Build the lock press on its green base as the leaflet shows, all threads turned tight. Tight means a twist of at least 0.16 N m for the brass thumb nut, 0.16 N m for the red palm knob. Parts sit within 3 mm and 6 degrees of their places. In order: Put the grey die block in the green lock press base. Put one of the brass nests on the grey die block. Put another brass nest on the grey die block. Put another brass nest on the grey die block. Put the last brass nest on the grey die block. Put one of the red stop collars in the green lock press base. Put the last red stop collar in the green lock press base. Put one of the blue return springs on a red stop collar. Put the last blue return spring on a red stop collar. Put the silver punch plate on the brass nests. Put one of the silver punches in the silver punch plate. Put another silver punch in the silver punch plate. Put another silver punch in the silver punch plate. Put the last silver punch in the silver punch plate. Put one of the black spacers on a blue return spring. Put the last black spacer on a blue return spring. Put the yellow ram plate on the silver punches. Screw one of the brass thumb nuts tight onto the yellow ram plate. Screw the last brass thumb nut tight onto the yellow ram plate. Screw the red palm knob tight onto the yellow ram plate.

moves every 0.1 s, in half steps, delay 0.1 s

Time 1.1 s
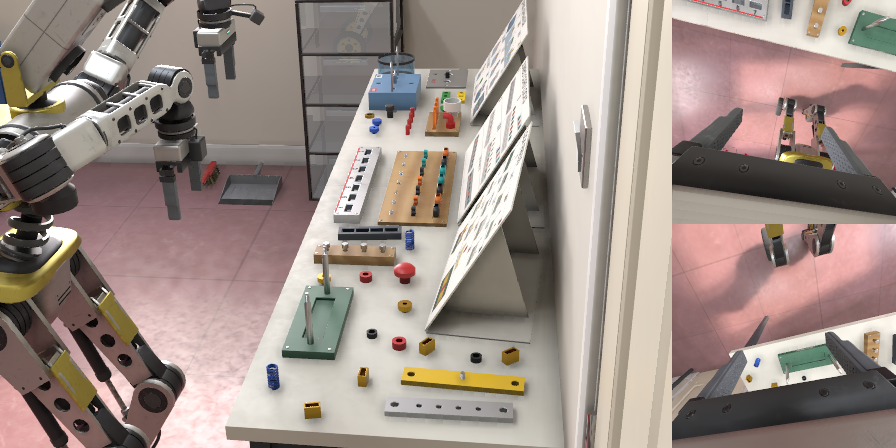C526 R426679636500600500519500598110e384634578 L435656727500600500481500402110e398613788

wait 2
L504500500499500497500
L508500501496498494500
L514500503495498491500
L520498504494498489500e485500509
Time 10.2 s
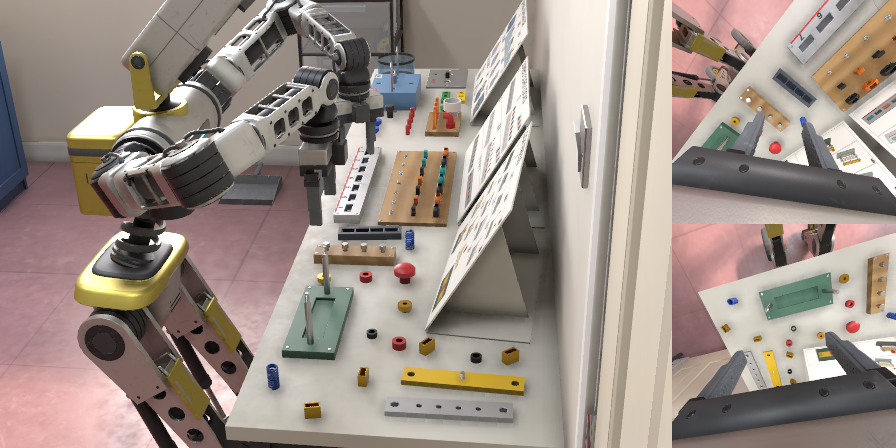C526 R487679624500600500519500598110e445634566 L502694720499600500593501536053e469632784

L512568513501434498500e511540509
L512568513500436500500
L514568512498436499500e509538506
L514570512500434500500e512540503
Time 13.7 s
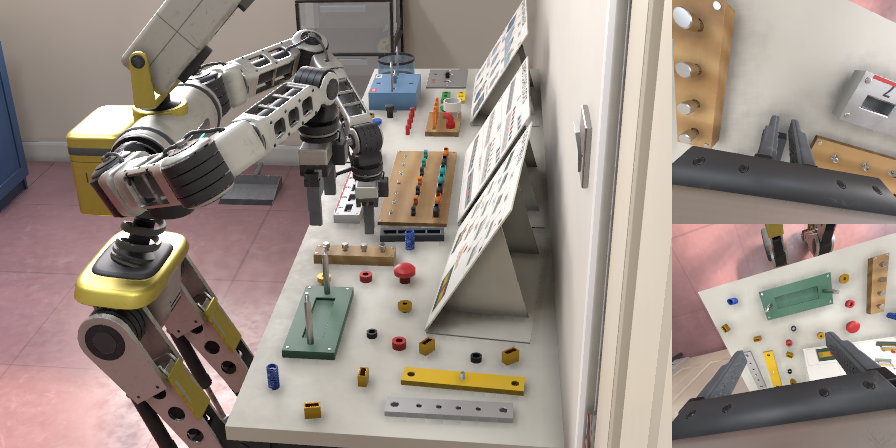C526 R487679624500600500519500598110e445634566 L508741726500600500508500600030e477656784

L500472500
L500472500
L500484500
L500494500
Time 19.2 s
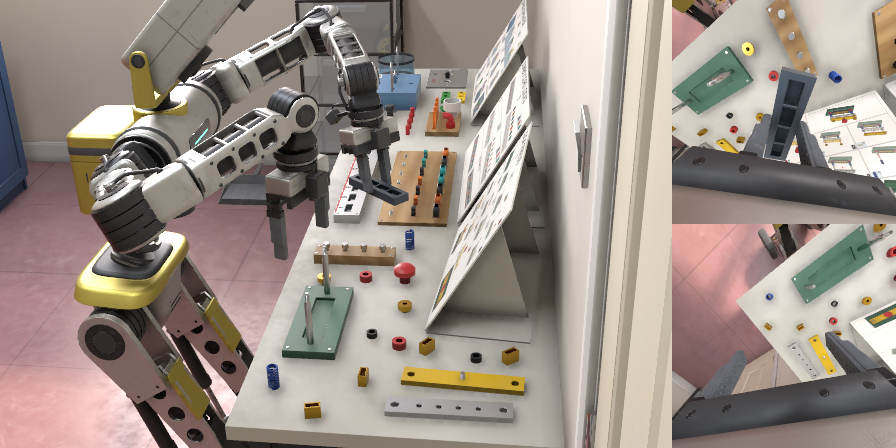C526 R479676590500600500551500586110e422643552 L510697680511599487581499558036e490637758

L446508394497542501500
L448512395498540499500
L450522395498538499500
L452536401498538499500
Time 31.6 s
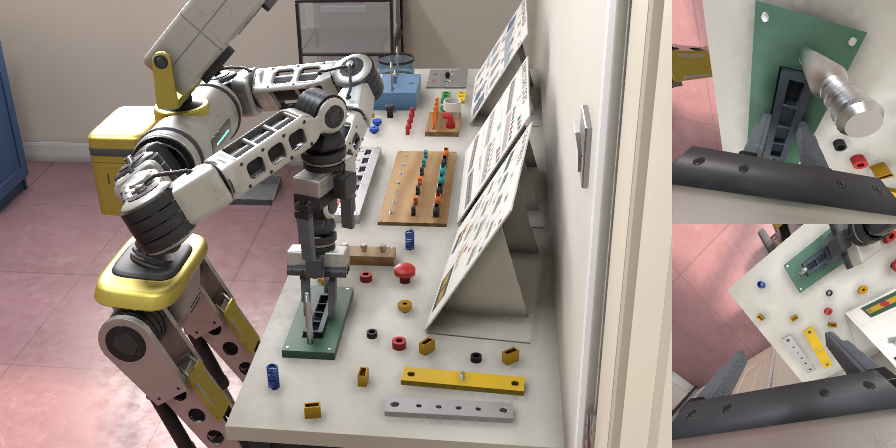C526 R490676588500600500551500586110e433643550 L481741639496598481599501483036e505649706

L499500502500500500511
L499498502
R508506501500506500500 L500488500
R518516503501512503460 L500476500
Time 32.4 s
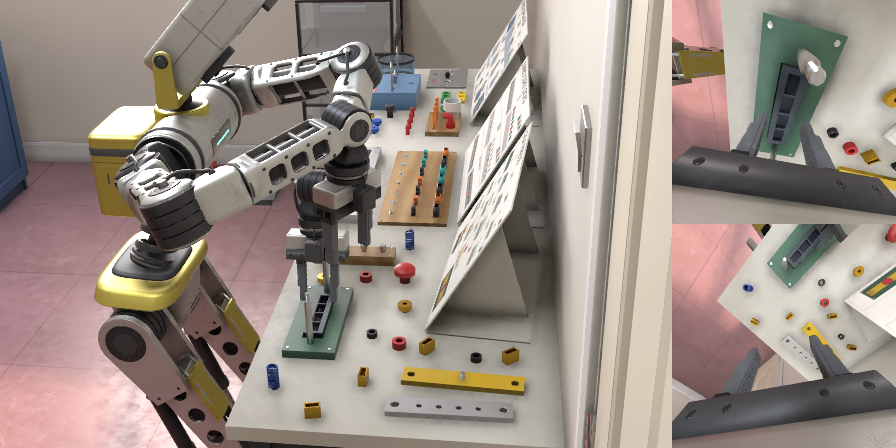C526 R499683590496600503570501572053e439643552 L481731640496598482599501483047e504643708

R575552513509562506500 L519396544505500498500
R573552512509564504500 L525402560506500500500
R571550511512566503500 L531414577506500500500
R569548511513566501500 L537426590507502499500
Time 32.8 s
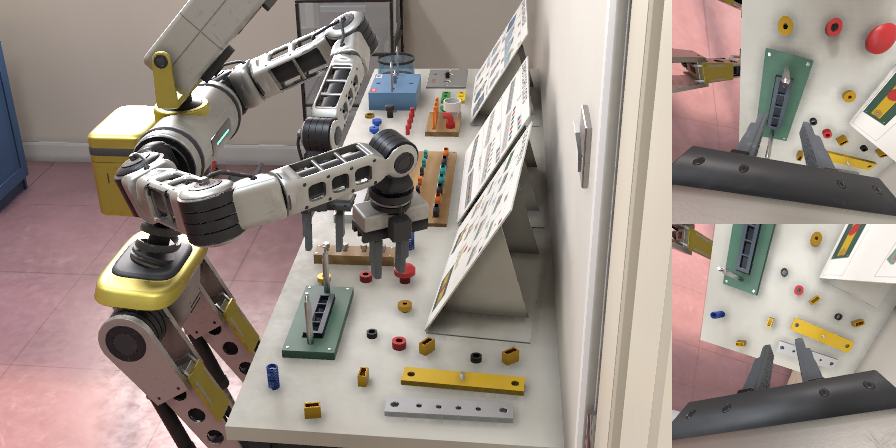C526 R515695593495599512595501533032e450645557 L486709650497599486599501483047e503632722

R569548511511564500500e533512520 L539442600507500499500
R569548511512564498500 L543454608506500500500
R571546511512564496500 L544460610506500500500e471498609
R573548510510564496500 L544462610509500499500e463500602
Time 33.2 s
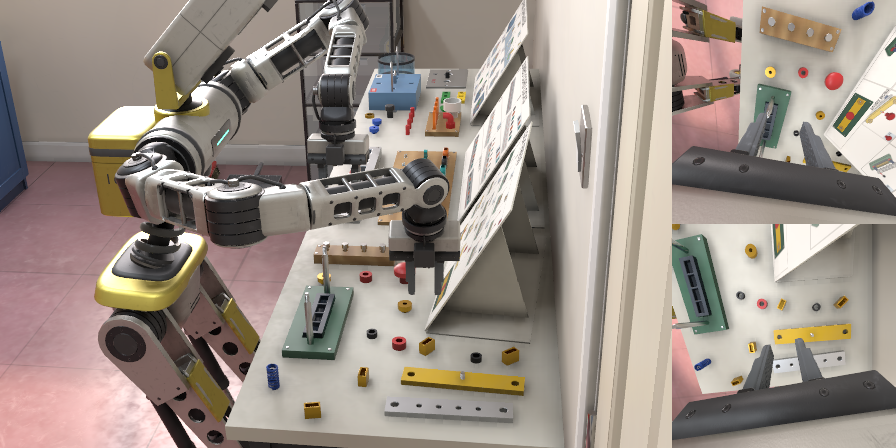C526 R530706595502598521599501484032e459649561 L494696672498599489598500483047e499628746

R575548511511566494500 L546464611509500499500e458508597
R576550509510566491500 L545466613509500499500
R579550508508562490500 L545466613507500499500
R579552508508560490500 L546464611507500499500
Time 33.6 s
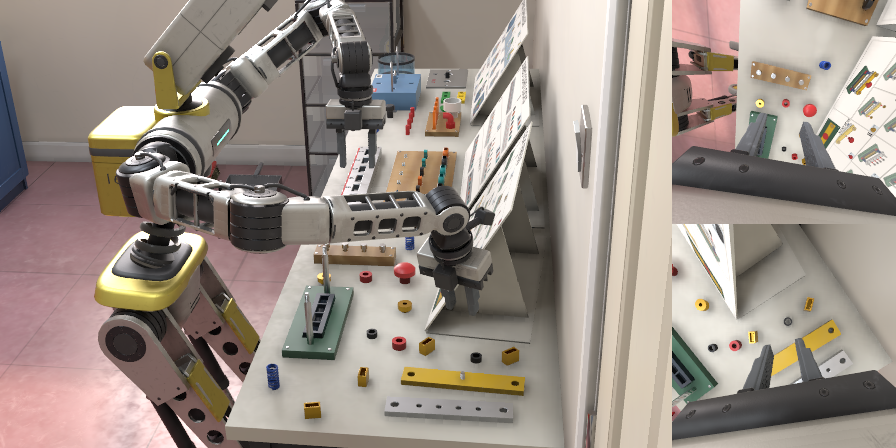C526 R546717597518596524580500440032e466654566 L503688696499600494598500482047e490629768

R570548509507552492500 L546464611507500499500
R556544505505542493500 L544464609507500499500e455520553
R540536503503528493500 L540470598506500500500e462516541
R524528503502518494500 L533474583506498500500e473516530
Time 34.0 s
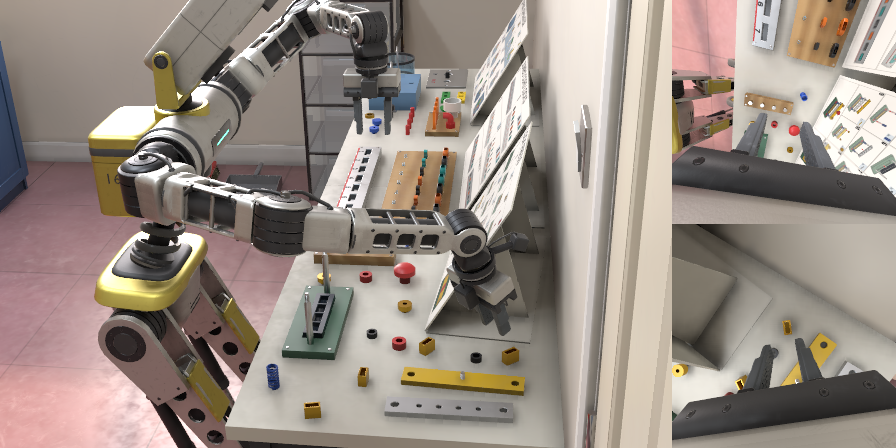C526 R560727599530593520554501416032e473660574 L513680719500600497598500482047e480635783

R510524502501510498500 L525482560e482510518
R502518501 L515490536
R500510500 L508496518
R500504500 L504498506503500499500
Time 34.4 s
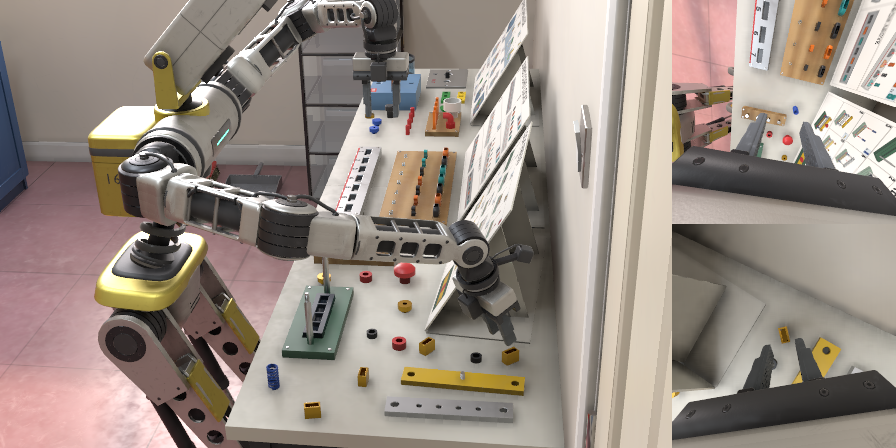C526 R561732599532593519549500413032e475663576 L517676730499600499599500483047e475638787

hold
hold
R506512502
R511526505500498500500
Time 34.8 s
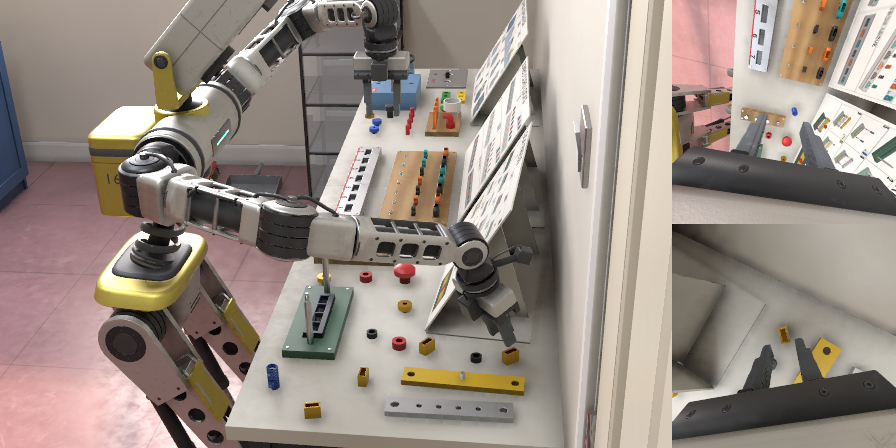C526 R562732599532593518549500413032e475664576 L517676731500600500598500483047e475638787

R512530507 L500502500
R512528507498498499500
R510526506499498497500
R509526506
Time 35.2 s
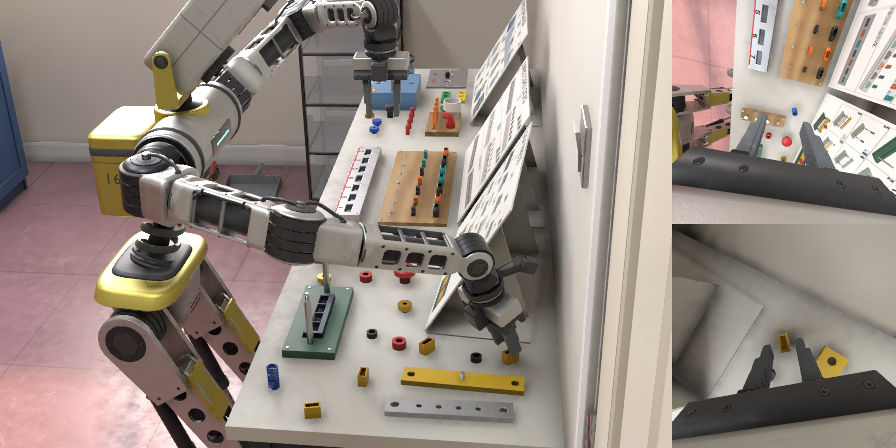C526 R564738601532593519550500413032e477668581 L517676731500600500598500483047e475638787

R506518502500500500500
R504508502
hold
hold
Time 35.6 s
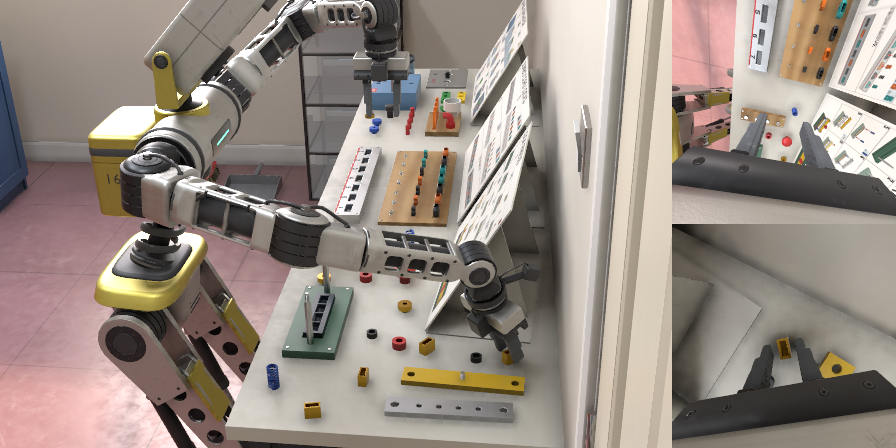C526 R565742601532593519551500414032e479671583 L517677731500600500598500483047e475638787

R500500500500500500468
hold
hold
hold
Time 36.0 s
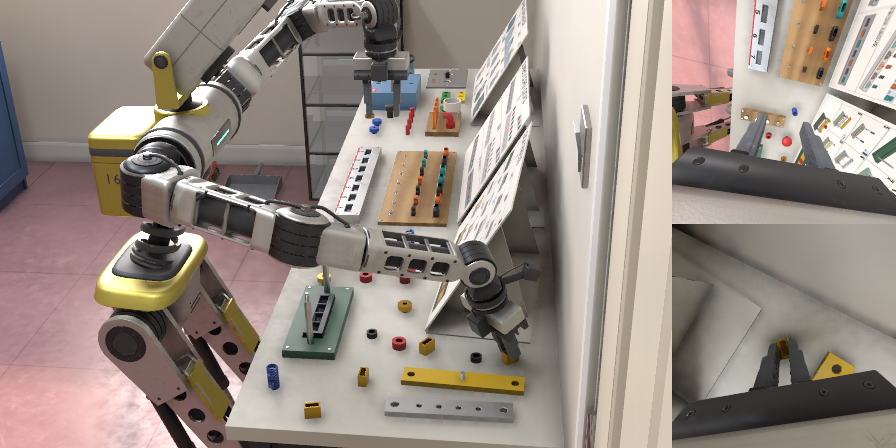C526 R565742601532593519551500414014e479671583 L517677731500600500598500483047e475638787

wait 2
R500488500
R500472500
R501452498
R498444499
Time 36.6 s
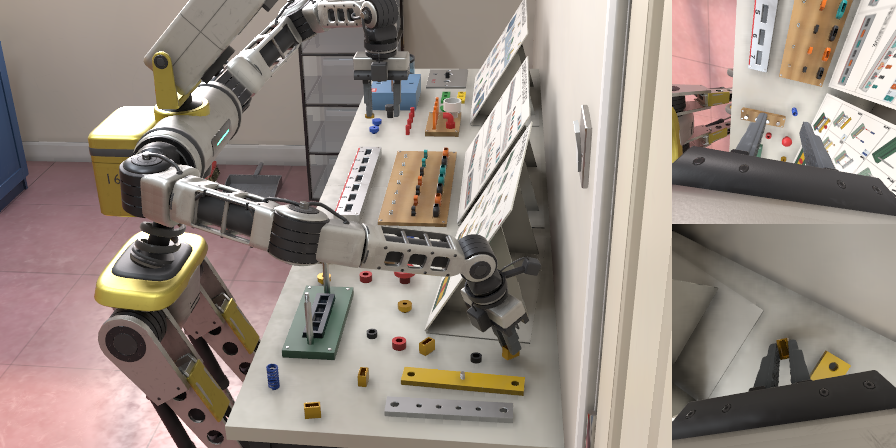C526 R565738601532593519551500414014e478669583 L517677731500600500598500483047e475638787

R500452500
R500470500
R499486502
hold
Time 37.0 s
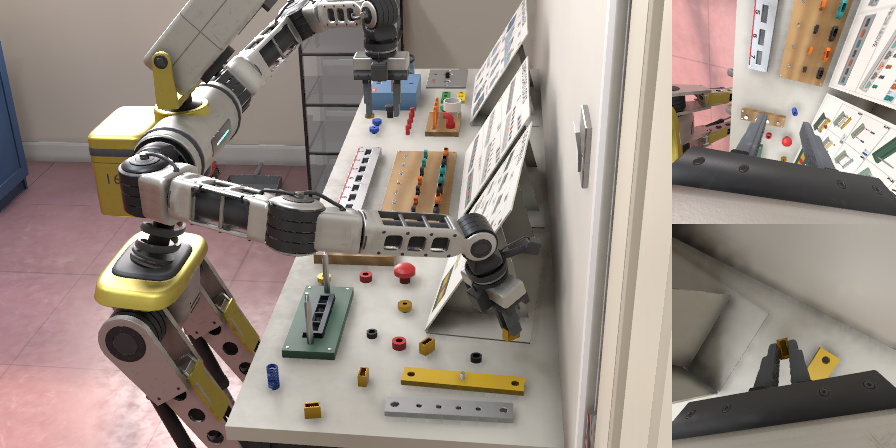C526 R565729601532593519551500414014e478664581 L517677731500600500598500483047e475638787

hold
hold
B496500500
B485500500
B474500500
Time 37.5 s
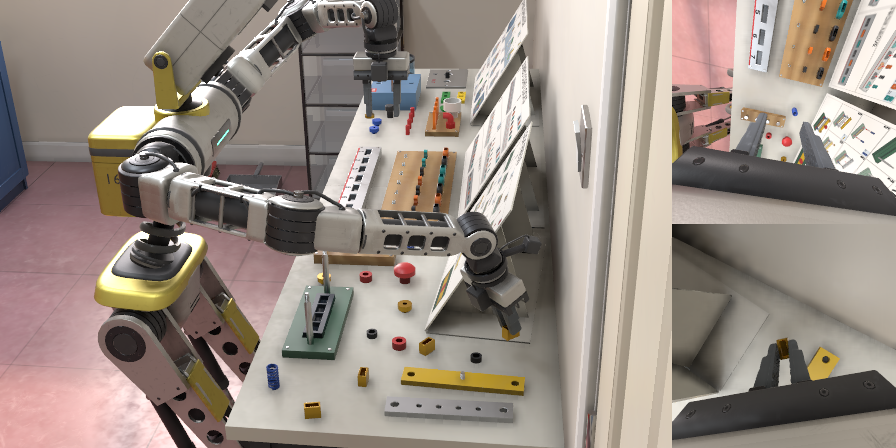C526 R565729601532593519551500414014e477663580 L517677731500600500598500483047e475638787

B472500500
B482500500
hold
hold
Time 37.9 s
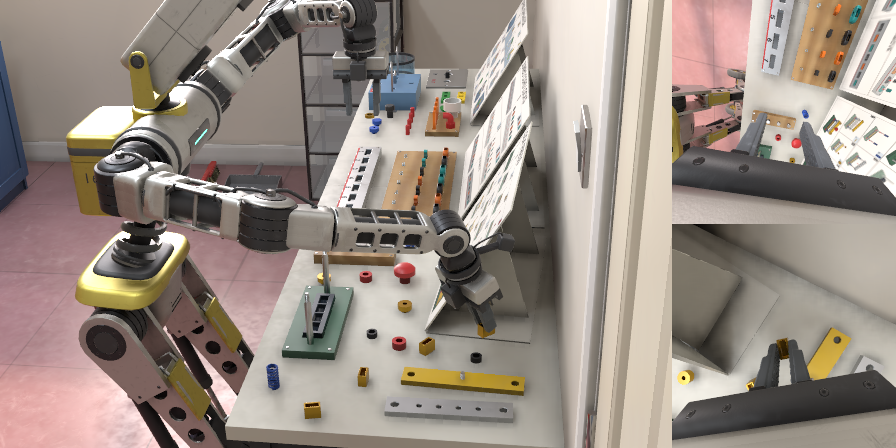C526 R554728604533593519551499414014e467663582 L506676733500600500598500483047e465638789

hold
hold
hold
hold
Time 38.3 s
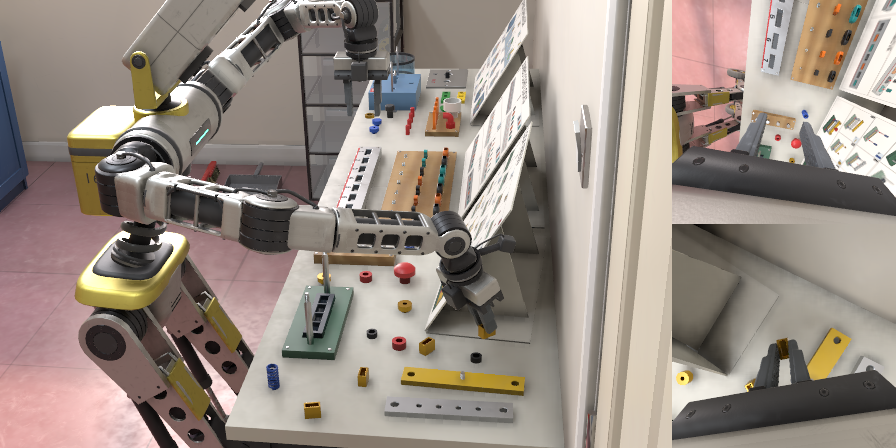C526 R555729603532593519551500414014e467663582 L507676733500600500598500483047e465638789

R491490505500496500500
R479480515500492500500
R452482532500486500500
R427490548500478500500
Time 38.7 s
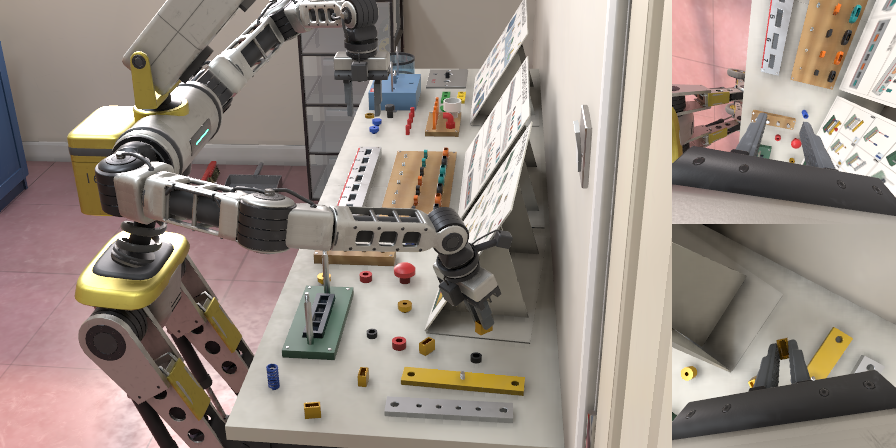C526 R553727605532593520553499415014e466662580 L507677733500600500598500483047e465638789

R409496560500472500500
R399500567502466501500
R396502570501462503500
R396500570501460503500
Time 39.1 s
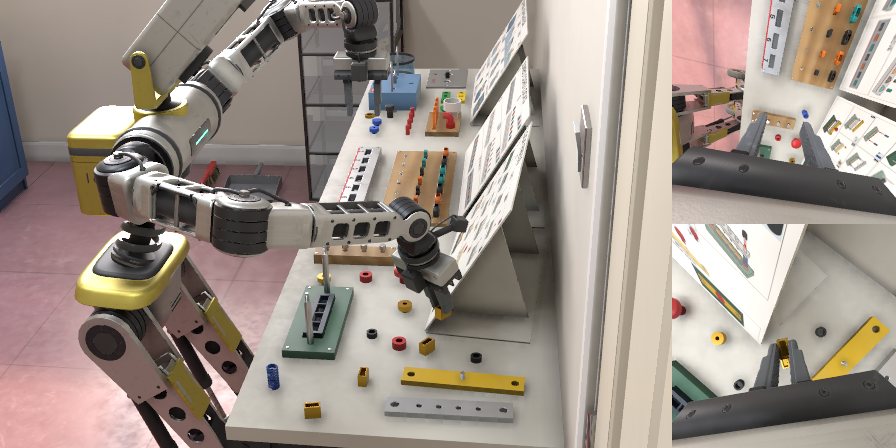C526 R537725615529593524566499425014e457658570 L507677733500600500598500483047e465638789

R395502572501460503500e476488479
R395502572502460501500
R396502570500460500500
R397502568499462502500
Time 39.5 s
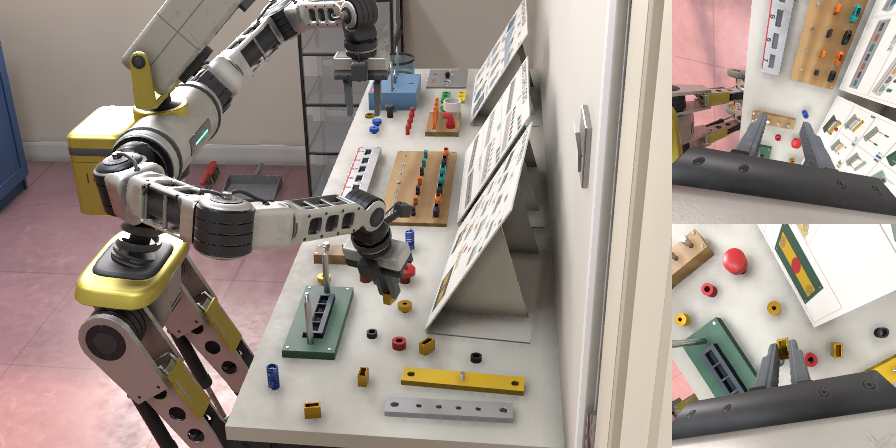C526 R512726632519593533587500451014e452656565 L507677733500600500598500483047e465638789

R400502565499466502500
R406504561502470501500e509494510
R423512551502476501500
R445518536502484501500
